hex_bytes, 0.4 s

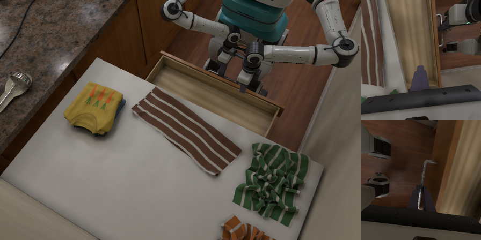R 201 1399 930, -13 97 -23, -46 -26 -85, 12. L 266 1210 735, 0 100 0, 49 0 87, 0. Base. Camera 2121, 0 90 44, 100 0 0

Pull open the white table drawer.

8007777D98907EC7F8FFF800800800800800800FFF800800800
